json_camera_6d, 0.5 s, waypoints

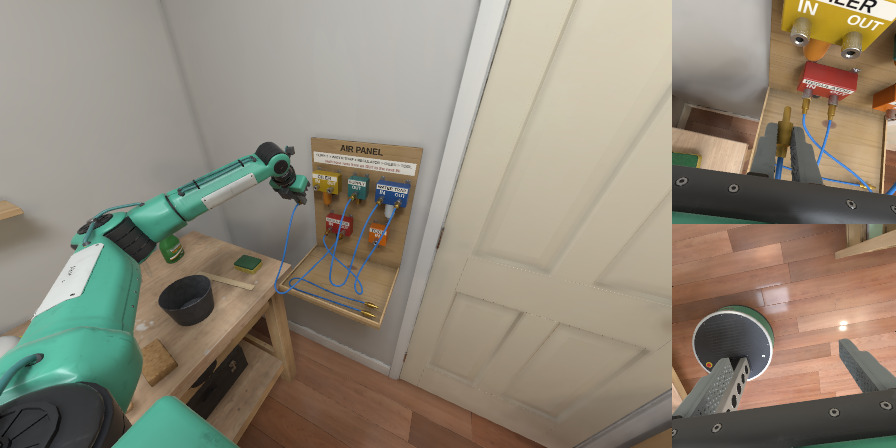R 536 306 194, 0 85 52, 90 23 -37, 110. L -121 -82 780, 22 42 88, 93 19 -32, 14. Base. Head 26 32. Camera 669, 0 -85 -53
{"right": {"position": [0.536, 0.306, 0.194], "rotation": [0.432, -0.472, 0.768, 0.902, 0.226, -0.368], "gripper": 0.110}, "left": {"position": [-0.121, -0.082, 0.780], "rotation": [0.299, -0.887, 0.352, 0.929, 0.187, -0.319], "gripper": 0.014}, "base": [0.000, 0.000, 0.000], "head": [0.446, 0.550]}

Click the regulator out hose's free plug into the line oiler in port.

{"right": {"position": [0.537, 0.306, 0.194], "rotation": [0.432, -0.471, 0.769, 0.902, 0.227, -0.367], "gripper": 0.110}, "left": {"position": [-0.096, -0.114, 0.819], "rotation": [0.342, -0.878, 0.336, 0.907, 0.215, -0.362], "gripper": 0.000}, "base": [0.000, 0.000, 0.000], "head": [0.446, 0.551]}
